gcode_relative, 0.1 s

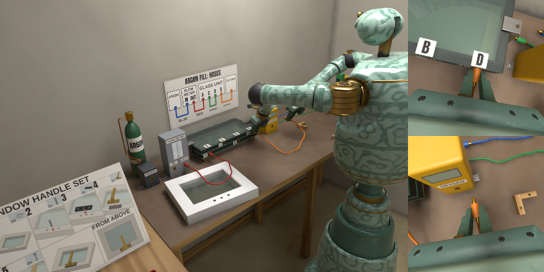R 524 -97 105, 49 -1 -87, -1 -100 0, 14. L 589 120 76, 48 0 -88, 0 -100 0, 14. Base. Camera -440 1146 749, 75 -50 -43, -59 -80 -9

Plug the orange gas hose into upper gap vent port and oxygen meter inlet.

T1 G91 G1 X0.0 Y0.0 Z0.0 A0.0 B0.0 C0.0 S0.2
T2 G91 G1 X0.0 Y0.0 Z0.0 A0.0 B0.0 C0.0 S0.3
